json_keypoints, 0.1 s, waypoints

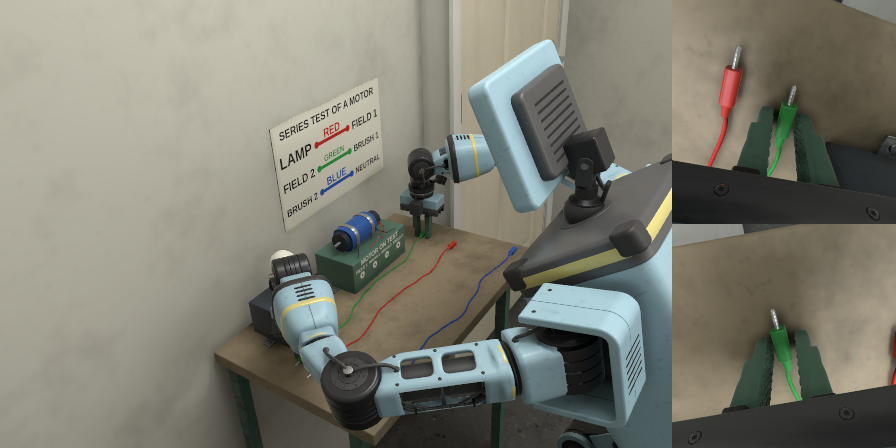R 654 -259 12, 0 0 -100, -100 -8 0, 21. L 612 303 12, 0 0 -100, 100 8 0, 20. Base. Camera -124 1005 872, 57 -66 -48, -79 -61 -10
{"right": {"points": [653.6, -259.3, 132.1, 673.9, -257.6, 12.1, 633.5, -260.7, 12.1]}, "left": {"points": [611.6, 302.9, 132.1, 631.7, 304.9, 12.2, 592.1, 301.8, 12.0]}, "base": [0.0, 0.0, 0.000]}

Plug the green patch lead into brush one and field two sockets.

{"right": {"points": [654.2, -258.9, 131.5, 664.4, -259.0, 11.5, 644.4, -260.4, 11.5]}, "left": {"points": [612.5, 302.9, 130.9, 622.7, 304.0, 10.9, 602.7, 302.3, 10.8]}, "base": [0.2, 0.0, 0.000]}
